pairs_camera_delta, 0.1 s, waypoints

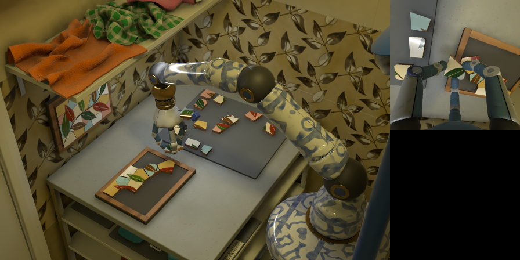R -71 49 1695, 11 83 55, -72 44 -53, 34, tips 0 -25 146, 21 12 146, -22 12 146. Base. Camera 1206, -1 -76 -65

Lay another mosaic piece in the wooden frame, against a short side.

position x=-26 y=+9 z=+2 rotation rx=-0.8 ry=+0.0 rz=+0.0 grip=-15 thumb thumb_x=+0 thumb_y=+5 thumb_z=-2 index index_x=-7 index_y=-4 index_z=-3 middle middle_x=+7 middle_y=-3 middle_z=-3 | base forward=+0 left=+0 turn_left=+0.0
